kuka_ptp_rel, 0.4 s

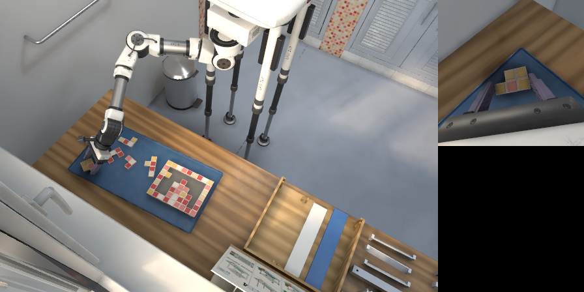R joints 56 100 -112 89 -118 49 73, 907 -196 36, 58 -23 -78, -38 -92 -1, 73. Torso joints 566. Base. Camera 1126 572 1263, -44 -28 -85, -60 80 5

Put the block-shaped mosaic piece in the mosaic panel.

PTP_REL {A1 5.08, A2 3.43, A3 2.34, A4 7.91, A5 7.81, A6 -9.42, A7 -19.11}
GRIP(66.9)
